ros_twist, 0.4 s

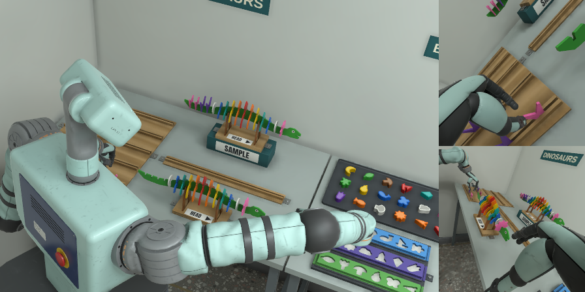R 499 -236 172, -32 32 -89, 41 89 17, 81, tips 13 -10 103, 18 89 104, 3 90 105. L 314 392 64, 0 0 -100, -91 -42 0, 7, tips 13 -26 104, 13 -53 105, 6 -37 62. Base. Camera -416 -812 1354, 54 53 -65, 74 -67 7

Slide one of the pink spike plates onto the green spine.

right_twist: {linear: {x: 0.000, y: 0.000, z: 0.000}, angular: {x: 0.00, y: 0.00, z: 0.00}}
right_gripper: {position: 0.081}
right_thumb: {thumb_x: 0.000, thumb_y: 0.000, thumb_z: 0.000}
right_index: {index_x: 0.000, index_y: 0.000, index_z: 0.000}
right_middle: {middle_x: 0.000, middle_y: 0.000, middle_z: 0.000}
left_twist: {linear: {x: 0.001, y: 0.001, z: -0.016}, angular: {x: 0.00, y: 0.00, z: 0.00}}
left_gripper: {position: 0.005}
left_thumb: {thumb_x: 0.000, thumb_y: -0.006, thumb_z: 0.000}
left_index: {index_x: 0.000, index_y: 0.006, index_z: 0.000}
left_middle: {middle_x: 0.000, middle_y: 0.000, middle_z: 0.000}
cmd_vel: {linear: {x: 0.000, y: 0.000}, angular: {z: 0.000}}
